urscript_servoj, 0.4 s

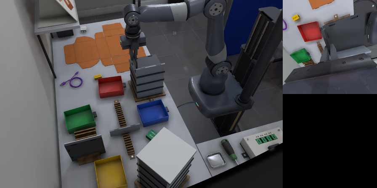R joints 6 23 66 0 91 -98, 511 -50 244, 0 0 -100, -100 -4 0, 7. Torso joints 390. Base. Camera 686 800 969, -16 -64 -76, -97 25 -1
servoj([0.1113, 0.4030, 1.1492, -0.0007, 1.5846, -1.7187])
rq_move(239)
set_torso([0.390])
set_base([0.000, 0.000, 0.0000])

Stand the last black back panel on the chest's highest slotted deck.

servoj([0.1106, 0.4108, 1.2134, -0.0007, 1.5124, -1.7182])
rq_move(255)
set_base([0.000, 0.000, -0.0001])
